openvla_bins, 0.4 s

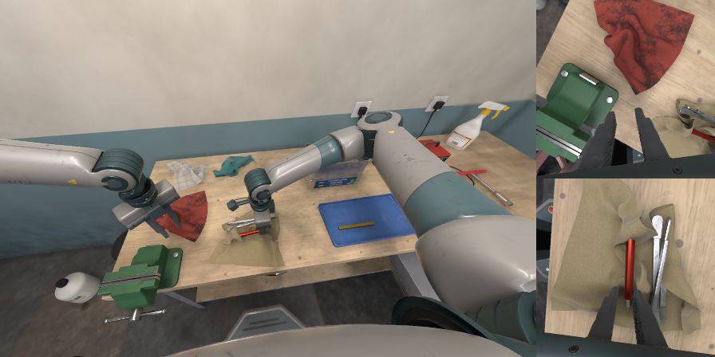R -24 188 681, 0 67 75, -16 -74 66, 24. L -299 155 552, 0 67 74, 67 -55 50, 32. Base. Head -8 48. Camera 1577, 0 -67 -75

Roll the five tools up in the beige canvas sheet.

129 127 133 128 117 115 47 128 128 128 128 128 128 63 128 128 128 128 128
